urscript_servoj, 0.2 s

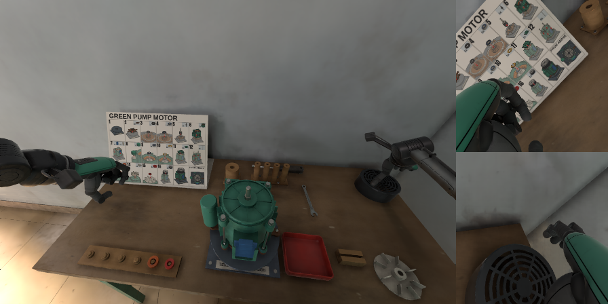R joints 57 43 -39 52 27 -64 54, 633 -523 76, 0 1 -100, 63 -77 -1, 96, tips 15 -36 106, 21 129 107, 4 130 108, -13 130 104, -31 125 84. L joints 35 116 -45 134 81 -30 26, 388 349 195, 0 0 -100, -98 21 0, 15, tips 17 -26 106, 18 -68 108, 6 -44 74, -10 -40 66, -21 -39 59. Torso joints 261. Base. Camera 135 10 565, 77 9 -64, 11 -99 -1
servoj([0.9971, 0.7566, -0.6822, 0.9016, 0.4722, -1.1240, 0.9404]) # right
rq_move(0) # right
set_thumb([0.015, -0.036, 0.106]) # right
set_index([0.021, 0.129, 0.107]) # right
set_middle([0.004, 0.130, 0.108]) # right
set_ring([-0.013, 0.130, 0.104]) # right
set_little([-0.031, 0.125, 0.084]) # right
servoj([0.6050, 2.0210, -0.7835, 2.3355, 1.4104, -0.5175, 0.4574]) # left
rq_move(216) # left
set_thumb([0.017, -0.026, 0.106]) # left
set_index([0.018, -0.068, 0.108]) # left
set_middle([0.006, -0.044, 0.074]) # left
set_ring([-0.010, -0.040, 0.066]) # left
set_little([-0.021, -0.039, 0.059]) # left
set_torso([0.261])
set_base([0.000, 0.000, 0.0000])

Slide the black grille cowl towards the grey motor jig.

servoj([1.0015, 0.7065, -0.6873, 0.7689, 0.4580, -1.0245, 0.9171]) # right
set_thumb([0.015, -0.037, 0.106]) # right
set_little([-0.031, 0.125, 0.083]) # right
set_thumb([0.017, -0.026, 0.107]) # left
set_little([-0.021, -0.040, 0.059]) # left
set_base([0.000, 0.000, -0.0001])
